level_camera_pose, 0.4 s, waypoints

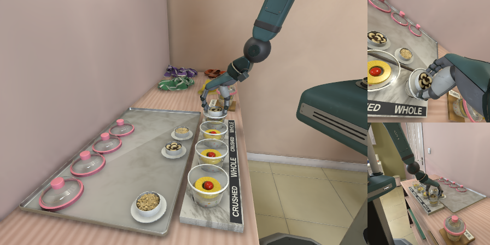R 107 284 651, 0 100 0, -86 0 52, 56, tips 15 9 125, 21 81 125, 4 80 125. Base. Camera 375, -1 46 89, 100 2 0
R527571413500600500414500552056t500500500i500500500m500500500 B500500500

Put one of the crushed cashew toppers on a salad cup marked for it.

R527570413500600500414499552060i500504500m500504500
